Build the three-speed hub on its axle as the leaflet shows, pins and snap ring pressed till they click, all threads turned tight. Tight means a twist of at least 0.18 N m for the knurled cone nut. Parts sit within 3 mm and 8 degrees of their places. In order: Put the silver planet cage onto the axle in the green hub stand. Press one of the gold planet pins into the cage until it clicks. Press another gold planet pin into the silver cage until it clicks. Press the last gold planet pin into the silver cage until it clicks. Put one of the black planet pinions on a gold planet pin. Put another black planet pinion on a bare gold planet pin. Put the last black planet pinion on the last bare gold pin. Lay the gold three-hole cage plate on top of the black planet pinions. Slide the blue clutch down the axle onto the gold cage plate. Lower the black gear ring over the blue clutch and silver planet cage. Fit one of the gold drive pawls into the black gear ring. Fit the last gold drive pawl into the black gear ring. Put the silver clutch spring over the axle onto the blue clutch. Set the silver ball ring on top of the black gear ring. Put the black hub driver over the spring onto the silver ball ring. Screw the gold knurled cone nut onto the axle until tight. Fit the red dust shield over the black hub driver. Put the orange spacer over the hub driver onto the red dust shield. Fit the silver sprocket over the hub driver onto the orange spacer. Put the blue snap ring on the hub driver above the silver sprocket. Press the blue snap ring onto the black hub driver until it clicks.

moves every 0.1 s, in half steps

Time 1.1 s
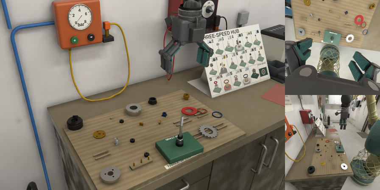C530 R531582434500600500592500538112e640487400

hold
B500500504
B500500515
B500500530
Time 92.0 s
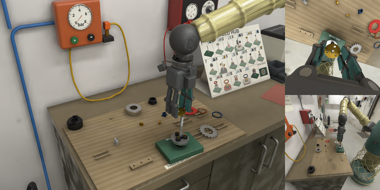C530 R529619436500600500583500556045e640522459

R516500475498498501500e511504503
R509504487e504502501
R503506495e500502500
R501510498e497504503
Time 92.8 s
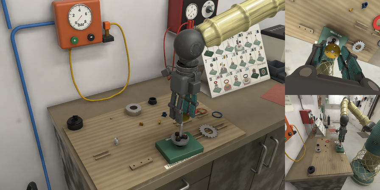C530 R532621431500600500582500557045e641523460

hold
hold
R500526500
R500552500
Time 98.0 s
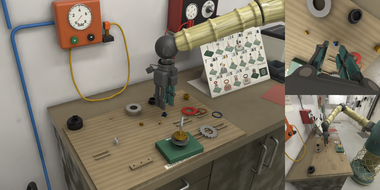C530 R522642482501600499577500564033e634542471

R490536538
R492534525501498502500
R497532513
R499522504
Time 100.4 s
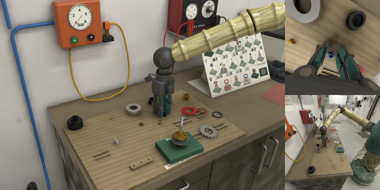C530 R521654487500600500578500563033e630549474

R500500500500500500467
R500500500
hold
hold
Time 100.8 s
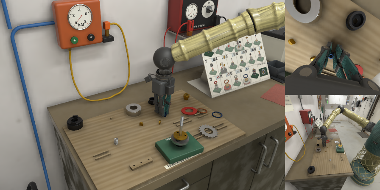C530 R521654487500600500578500563015e630549474

hold
hold
R501478487
R503454474502498499500
R505440455502496499500
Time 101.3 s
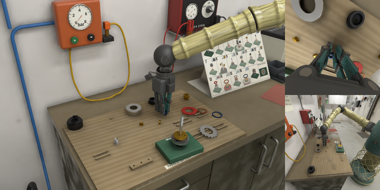C530 R521650485500600500577500563015e631546473

R506438438500494500500e522472488
R508436430499492498500e521470486
R511436425498492499500e519468485
R510434421498494499500e518464483
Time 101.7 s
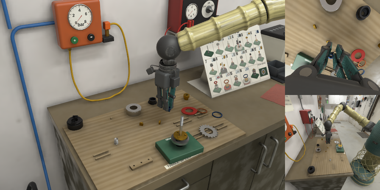C530 R523636470500600500574500567015e636538469

R509434419500494500500e516464481
R509438419499492498500e513464480
R511442418498492499500e509466479
R508446423498492499500e507470481
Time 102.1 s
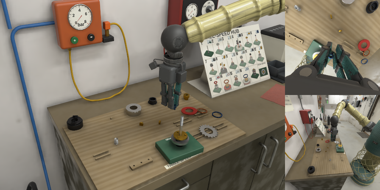C530 R525623453500600500570500571015e639530465

R507450428499494498500e505472482
R508462436499494498500
R506476447498494501500
R505496464
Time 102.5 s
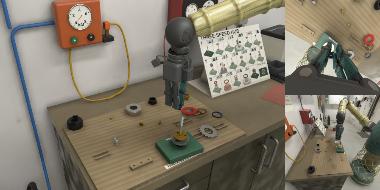C530 R526614439500600501567500574015e640525461

R503512479
R499512490
R499504496
hold
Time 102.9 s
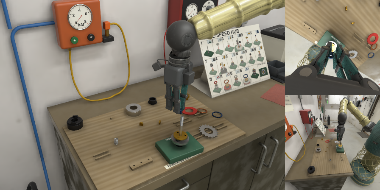C530 R526616436500600500567500575015e639525461

hold
hold
hold
hold
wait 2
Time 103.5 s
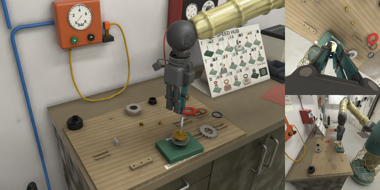C530 R526616436500600500567500575015e639525461

R508504492499498498500
R517508485
R513506488
R505506495
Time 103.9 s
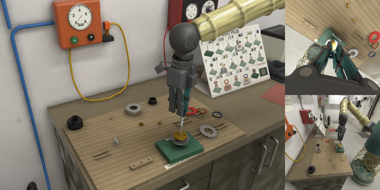C530 R529617434500600500566500575015e640525461

R500510500
R500514500e498508507
Re497506505
hold
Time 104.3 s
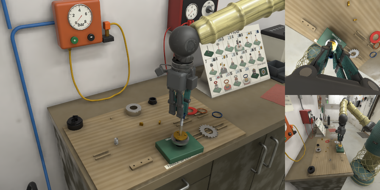C530 R529619434500600499566500575015e640526462

R499500498
hold
R499502498
R500520500
R500540500
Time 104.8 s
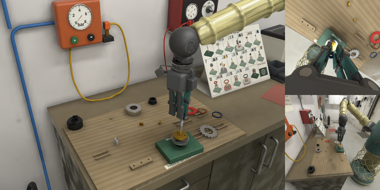C530 R529621434500600500566500575015e639526462

R499552498e484518510
R499556498e483520513
R501552498e484516510
R499542498e486514508
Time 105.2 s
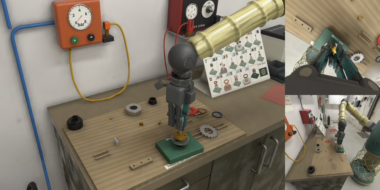C530 R529633434500600500566500575015e635529464

R500530500e489512507
R500520500e493508504
R499510498e496504501
R501502498
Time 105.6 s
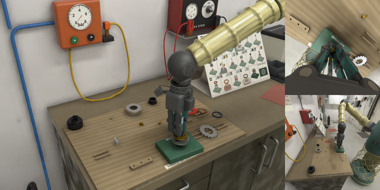C530 R529638434501600499566500575015e634531465

hold
hold
R499500498502500499510
hold
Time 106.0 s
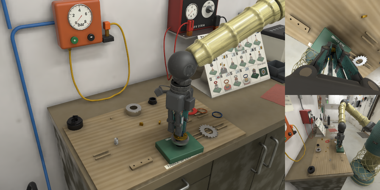C530 R529638434500600500566500575018e633531465

R499500498500500500500
hold
hold
hold
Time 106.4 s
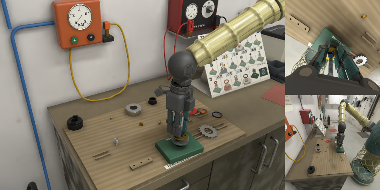C530 R529638434500600500566500575025e633531465

hold
R498474501
R497450503
R495436503e516484491
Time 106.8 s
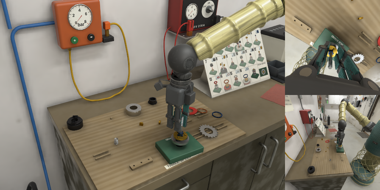C530 R528631434500600500566500575025e635529464

R490436503e514486492
R489438505e512484491
R486442508500500500540e505484488
R467460517500500500540e481488493
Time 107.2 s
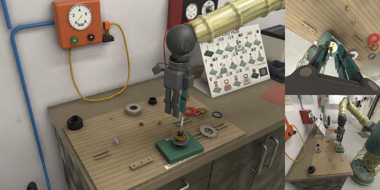C530 R526619436500600500566500575026e638526462

R444484523500498500540e453496496
R421506532500498500534e429504498
R408518535e415512498
R404522534e408516496
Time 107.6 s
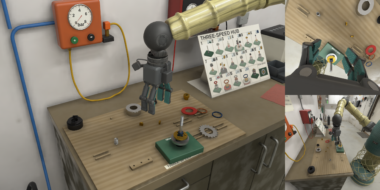C530 R508619443501600499565500576075e624526461

R403524530e407518494
R403524530e409522493
R403526530e409526491
R403528530502498501500e410532489
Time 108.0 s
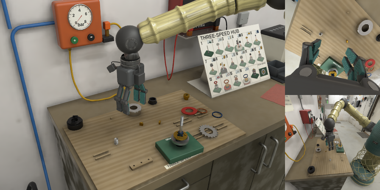C530 R487624450501600499565500576075e604531460

R402530528e410536487
R402530527501500502500e411540485
R402530527501500502500e412542480
R404534528e411546478
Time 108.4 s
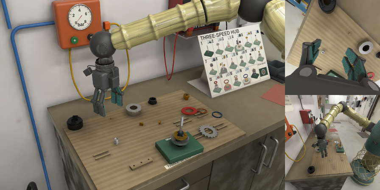C530 R466631457501600499565500576075e583540457

R403534526e413550476
R405534526e414554472
R409534524e417558469
R419530522
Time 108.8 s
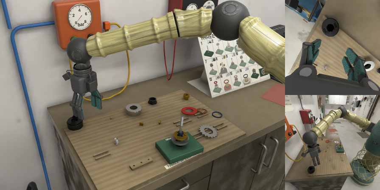C530 R446638463501600499565500576075e564552451

R430526519502498501500
R444522515
R454522512
R469524508
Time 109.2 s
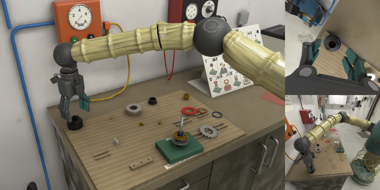C530 R435643466501600499564500577075e551562444

R481528505
R493520504
R498510501
R500500500501500502500
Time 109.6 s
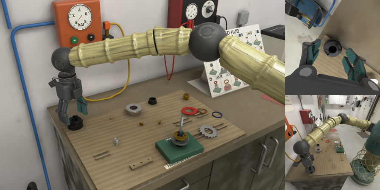C530 R433647466501600500564500577075e548566442

hold
hold
hold
hold
R500514500e503512505
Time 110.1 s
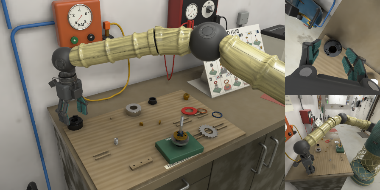C530 R433647466500600500564500577075e548565443

R501530502
R501538502
R499530498
R499516496
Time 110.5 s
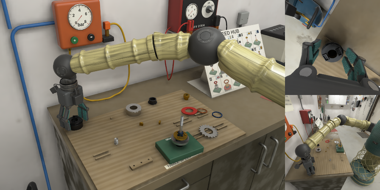C530 R433654467500600500564500577075e548569443

hold
hold
R502500499500500500460
R502500499500500500460
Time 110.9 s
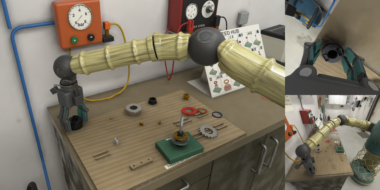C530 R433654466500600500564500577062e548570443

R500498500500500500460
R500500500500500500490
R500498500500500500490
R500498500500500500490
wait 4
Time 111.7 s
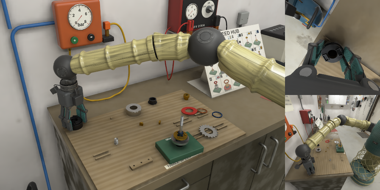C530 R433654467500600500564500577059e548570443

R509478495500502500500
R521458492500508500500
R546446486500516500500e548442524
R570446475500522500500e570430535
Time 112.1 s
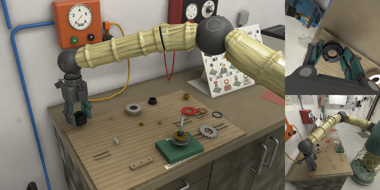C530 R440647464500600500570500571059e553562446

R585448471500528500500e582418534
R591448469499530498500e584420527
R593448467498530499500e583424523
R593448467498530499500e583428517
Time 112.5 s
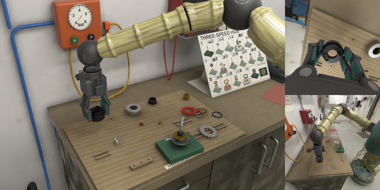C530 R459636457499600501584500554059e572545452

R593450469499532498500e582432511
R593452469499532498500
R593452467499532498500
R594452466499532498500e583442500
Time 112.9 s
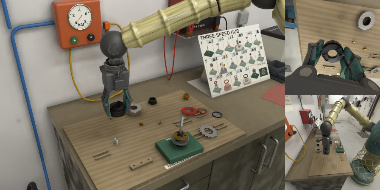C530 R479627450500600501595500532059e590529453

R594454466499532498500
R595456468498532499500
R595456468498532499500e587452491
R594456466499532498500e588456489
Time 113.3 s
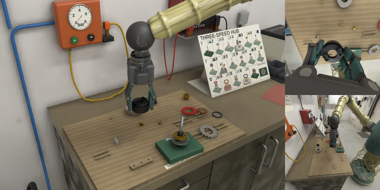C530 R500618443499600500600501509059e609518452

R594458466499532498500e587458485
R597462468499532498500e588460482
R597474468499532498500e586466481
R593488467499530498500e578472481
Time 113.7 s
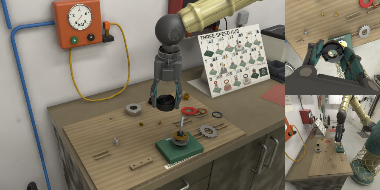C530 R521612435499600500599501485059e629509448

R576500473499526498500e560482486
R555512481499520498500e541490491
R534534489499512498500e512500499
R517556493499506498500e488508508
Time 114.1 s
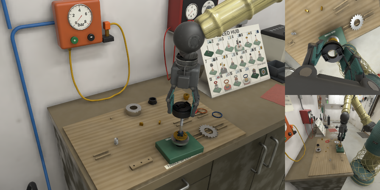C530 R531617431500600500596500472059e638507446

R505570497e473514514
R501574498e467516515
R500558500e472514512
R500538500e481510507
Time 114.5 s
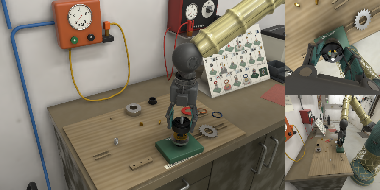C530 R532631431501600500596499472059e632510449

R501518498e492506502
hold
hold
hold
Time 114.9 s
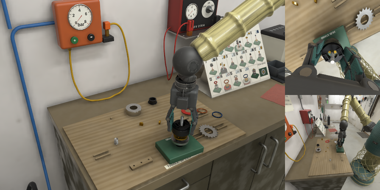C530 R532633431500600500596500472059e631511449

hold
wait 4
R500510500
R500520500
R498516501
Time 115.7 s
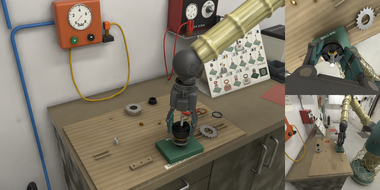C530 R532636431500600500596500472059e629511450

R498506499
R501506498
R501512498
R500516500e492508508
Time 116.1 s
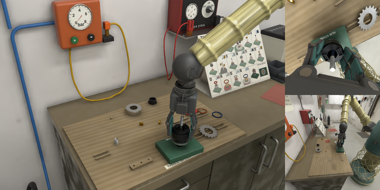C530 R532639431500600500596500472059e628511450

R500516500e492508508
R500510500e495504503
hold
hold
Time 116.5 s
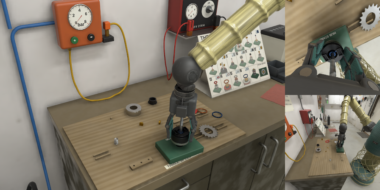C530 R532641431500600500596500472059e626513451

R499500498500500500513
hold
hold
R500500500
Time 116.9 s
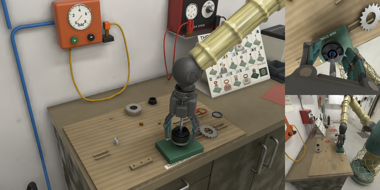C530 R532641431500600500596500472073e626513451

hold
hold
R500470500
R500442500e532486489
R499432498e537486490
